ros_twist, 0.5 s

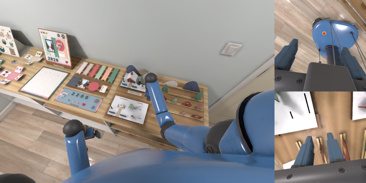R 511 -204 127, -2 -4 -100, 86 -50 0, 30. L 299 232 156, 0 -1 -100, 0 -100 1, 94. Base. Camera 98 -16 898, 53 -12 -84, -22 -98 0

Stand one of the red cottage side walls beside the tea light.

right_twist: {linear: {x: -0.090, y: -0.153, z: -0.055}, angular: {x: 0.07, y: -0.03, z: 0.00}}
right_gripper: {position: 0.030}
left_twist: {linear: {x: 0.000, y: 0.000, z: 0.000}, angular: {x: 0.00, y: 0.00, z: 0.00}}
left_gripper: {position: 0.094}
cmd_vel: {linear: {x: 0.000, y: 0.000}, angular: {z: 0.000}}
